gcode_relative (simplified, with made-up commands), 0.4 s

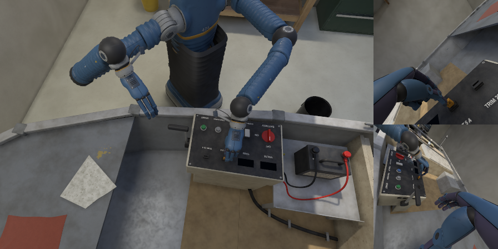R 468 -610 315, 0 0 -100, 100 0 0, 116, tips 15 -27 139, 23 111 142, 6 111 142, -11 112 137. L 817 -435 140, 20 -21 -96, -67 69 -29, 0, tips 17 -33 144, 15 -58 142, 6 -36 77, -9 -36 58. Camera 919 -710 1022, -34 23 -91, 59 81 -2

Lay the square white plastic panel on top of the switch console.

T1 G91 G1 X-0.1 Y0.1 Z0.1
T2 G91 G1 X-0.1 Y0.3 Z48.4 A0.0 B0.0 C0.0 S24.7
T2 M100 (thumb) -0.5 13.7 -0.2
T2 M100 (index) -0.5 -12.2 0.2
T2 M100 (middle) -0.1 1.3 2.4
T2 M100 (ring) 0.1 2.7 8.6
